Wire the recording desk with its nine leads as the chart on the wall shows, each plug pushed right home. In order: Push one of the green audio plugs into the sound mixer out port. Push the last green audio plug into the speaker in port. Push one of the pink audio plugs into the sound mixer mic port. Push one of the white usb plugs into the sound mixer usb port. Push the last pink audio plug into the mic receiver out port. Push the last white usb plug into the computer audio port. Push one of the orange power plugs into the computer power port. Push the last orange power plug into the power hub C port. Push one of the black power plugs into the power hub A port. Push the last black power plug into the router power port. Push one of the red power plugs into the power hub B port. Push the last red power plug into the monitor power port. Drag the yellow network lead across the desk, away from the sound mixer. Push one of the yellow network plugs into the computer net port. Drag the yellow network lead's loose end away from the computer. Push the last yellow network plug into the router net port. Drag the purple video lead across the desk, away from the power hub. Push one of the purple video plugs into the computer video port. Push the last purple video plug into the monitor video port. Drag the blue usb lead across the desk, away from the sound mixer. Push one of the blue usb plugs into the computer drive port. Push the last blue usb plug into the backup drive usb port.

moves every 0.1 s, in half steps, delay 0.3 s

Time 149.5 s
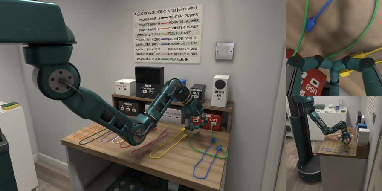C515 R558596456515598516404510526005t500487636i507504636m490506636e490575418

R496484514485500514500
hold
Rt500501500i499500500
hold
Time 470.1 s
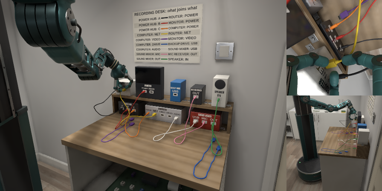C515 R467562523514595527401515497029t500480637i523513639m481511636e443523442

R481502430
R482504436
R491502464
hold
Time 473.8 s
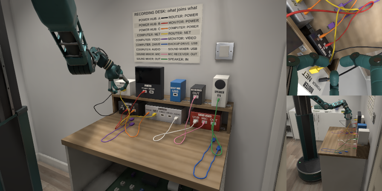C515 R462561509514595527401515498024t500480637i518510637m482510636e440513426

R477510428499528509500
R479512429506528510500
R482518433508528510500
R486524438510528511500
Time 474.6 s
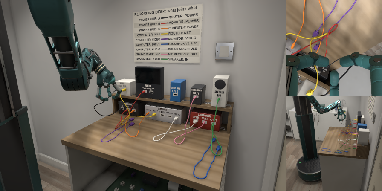C515 R454566483510596525406502533024t500480637i518510637m482510636e439526410

R502548485486514508500
R503548488484514507500
R503548488482514508500
R503546488479514508500
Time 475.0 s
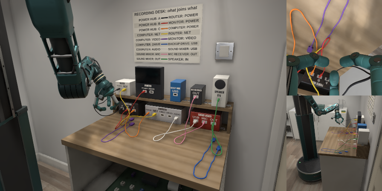C515 R453577475507597525412494548024t500480637i518510637m482510636e441530404

R504546486474514508500
R503544488477512507500
R501528491485508505500
hold
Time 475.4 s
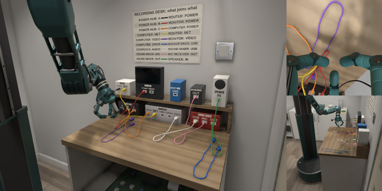C515 R454587472503599512418496557024t500480637i518510637m482510636e442527409

hold
hold
R503520488
R506540478498498499500
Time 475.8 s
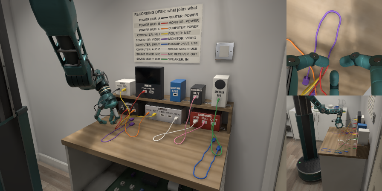C515 R454594470500600500422500562024t500480637i518510637m482510636e443522416

R506548478
R503542488
R500534496
R500524500
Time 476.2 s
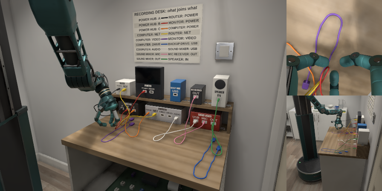C515 R454597467500600500421500562024t500480637i518510637m482510636e443523414

R500516500
R500514500
hold
hold
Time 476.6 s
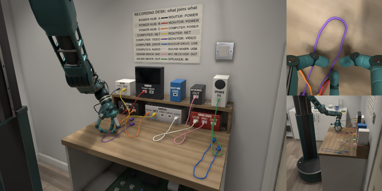C515 R455605466500600499421501561024t500480637i518510637m482510636e443522416

hold
Rt500502500i497498500m502499501
Rt500504500i495497500m504498501
Rt500504500m504498500
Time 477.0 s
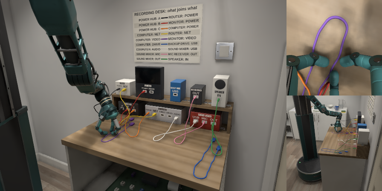C515 R455606466500600500421500561024t500480637i518510637m482510636e443522417

Rt500504500i495497500m505497500
Rt500504500i495497500m505497500
Rt500504500i495497500m505497500
Rt500504500i495497500m505497500
Rt500505500i495497500m505497500
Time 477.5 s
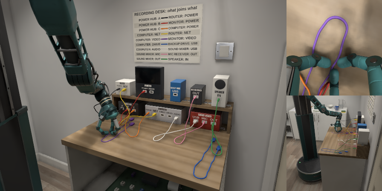C515 R455606466500600500421500561014t500484637i513507637m487508637e443522417

Rt500505499i495497499m505497499
Rt500505500i495497499m505497499
Rt500506500i494497499m506497499
Rt500503497i495497496m504497496
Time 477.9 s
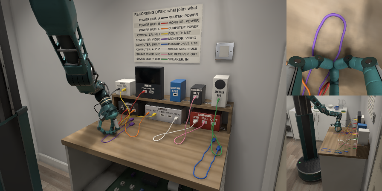C515 R455606466500600500421500561002t500490637i507504637m492505637e443522417

Rt500509493i488493489m512493490
Rt500514489i482489483m517490484
R498502496t500515488i480489481m519489482
R488502477500496500500t500514489m519489483
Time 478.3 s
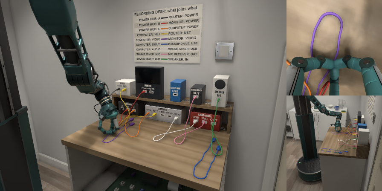C515 R455606466500600500421501561000t500492638i506504639m494503638e443522417

R479502453500492500500i481489482
R472500437500490500500
R471500431500488500500
R472500434500488500500
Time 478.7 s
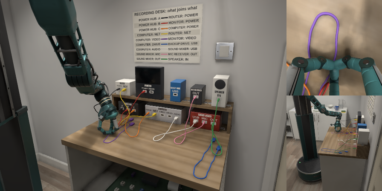C515 R453606463500600500420501560000t500494637i505503638m494503637e442526410

R472500437500488500500
R473502440499488502500
R476502439499488502500
R487500439499484502500
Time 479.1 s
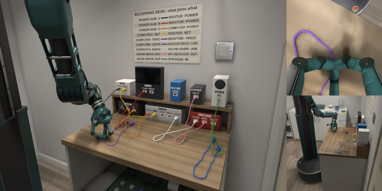C515 R447606450501600500416500553000t500494637i505503638m494503637e440534394

R503500441500478500500
R519500448500474500500
R534500455500470500500
R547502460500472500500
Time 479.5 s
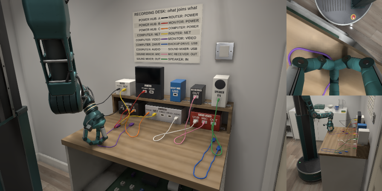C515 R444606439500600500411500546000t500494637i505503638m494503637e441537384

R555502463500476500500
R557500467500478500500
R557500467500478500500
R559500468501476498500
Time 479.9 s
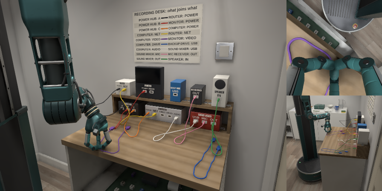C515 R450606429500600500404500528000t500494637i505503638m494503637e444539370

R562500467501476498500
R562500467501476498500
R555500470498478499500
R535500481499486497500
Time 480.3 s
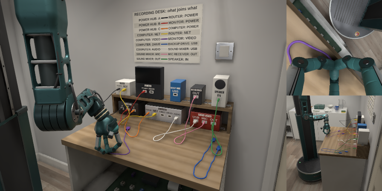C515 R461606423499600500401499512000t500494637i505503638m494503637e445539359

R513500494501494498500
hold
hold
hold
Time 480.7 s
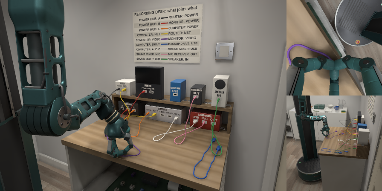C515 R472606417500600499400500497000t500494637i505503638m494503637e442538353

hold
R500502500
R500504500
hold
hold
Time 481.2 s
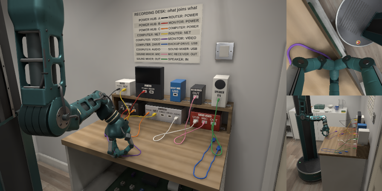C515 R472606417500600500400500497000t500494637i505503638m494503637e442538352

Rt500511490i483490484m516491485
Rt500501495i494497492m505497492
Rt500490499i507504498m493504498
Rt500487500i512507499m488507500
Rt500488502i511506501
Rt500494501
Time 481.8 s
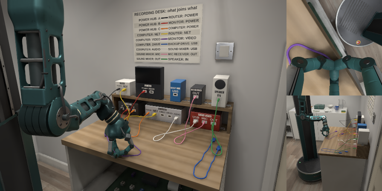C515 R472606417500600500400500497000t500492635i506503636m494504636e442538352

hold
hold
R500494500
R500484500
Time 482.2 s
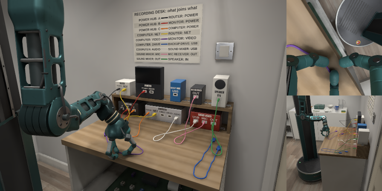C515 R472607417500600500400500497024t500479637i517510636m482510636e442538352

R500472500
R500460500
R500448500
R500438500
R500446500
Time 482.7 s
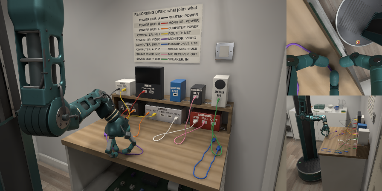C515 R472603417500600500400500497024t500479637i517510636m482510636e442538352

R500470500
hold
hold
hold
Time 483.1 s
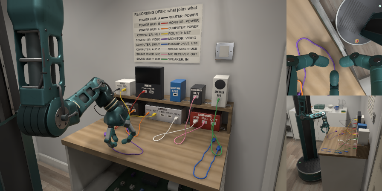C515 R472592417500600500400500497024t500479637i517510636m482510636e442538351

R488502521500488500500t500495500i505503500m496503500
R475502541500474500500
R469500552500468500500
R469500552500468500500
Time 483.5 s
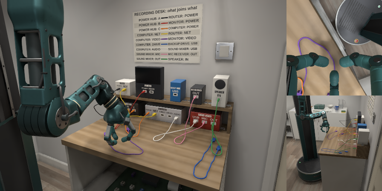C515 R472591417500600500400500496025t500479637i518510636m482510636e442538352

R470500550500468500500
R470500550499468502500
R470500550501468503500
R469500552502468501500
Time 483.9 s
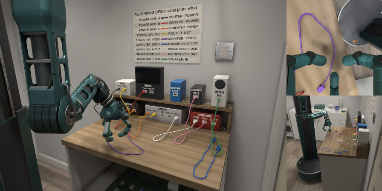C515 R466592427501600500403501474035t500474637i522513636m478513637e444538356

R470502550500468500500
R469500552500468500500
R472500551502468501500
R470500550502468501500
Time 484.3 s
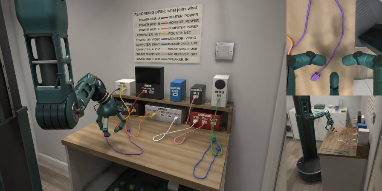C515 R459592439500600499413500450035t500474637i522513636m478513637e444539365

R470500550502468501500
R469500552502468501500
R470500550500470500500
R472500546500472500500
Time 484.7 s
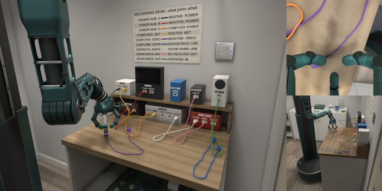C515 R454592448500600499425500434035t500474637i522513636m478513637e444539370

R482500531500480500500
hold
hold
hold
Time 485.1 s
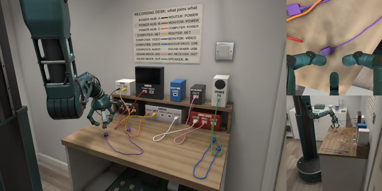C515 R448592458501600499441500419035t500474637i522513636m478513637e443538379

hold
hold
hold
R500498500e500512500
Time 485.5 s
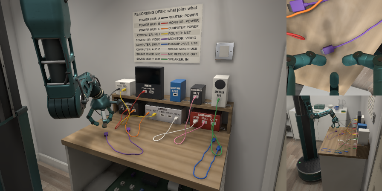C515 R448592458501600500441500419035t500474637i522513636m478513637e443538379

Re499522502
Re501532503
Re500534504
Re500538507
Re499540509
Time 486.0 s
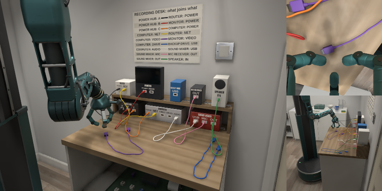C515 R448592458501600500441500419035t500474637i522513636m478513637e443540379

Re499540509
Re499536509
R500500500e499530509
Re500522507
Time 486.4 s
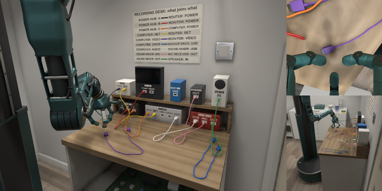C515 R448592458501600500441500419035t500474637i522513636m478513637e443550380

R500502500
hold
hold
R509524501500514500500
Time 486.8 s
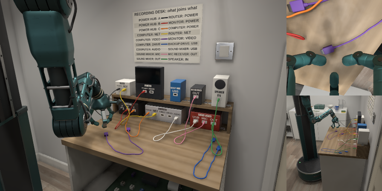C515 R448592458501600500441500419035t500474637i522513636m478513637e443554382

R516548500501526503500
R517558499501526503500
R512552500500518500500
R507540500
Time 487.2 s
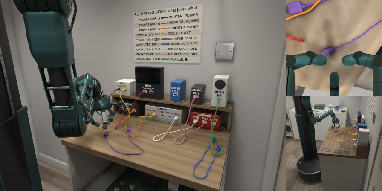C515 R449596458500600500434500425035t500474637i522513636m478513637e443554381

R502528501
R501520498
R500514500
hold
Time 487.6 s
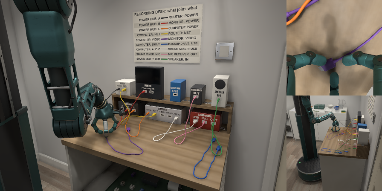C515 R451605458500600499429499430035t500474637i522513636m478513637e443554381

hold
Ri500500501
hold
hold
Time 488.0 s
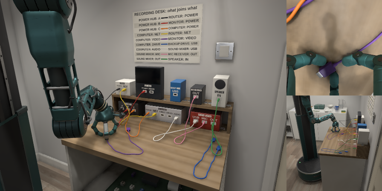C515 R451607458500600500429500430034t500474637i522513636m478513637e443554381

R499502502i500500502
R499504502
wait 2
Rt500505500i496498501m504497500
hold
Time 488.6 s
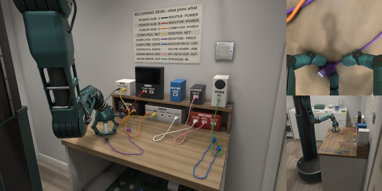C515 R451607458500600499429500430034t500474637i522513636m478513637e443554381

Rt500505500i500500501m504497500
R499504502t500504500m504497500
Rm504497500
Rt500499499i499500500m501499499
Rt500502498i495497499m505497497
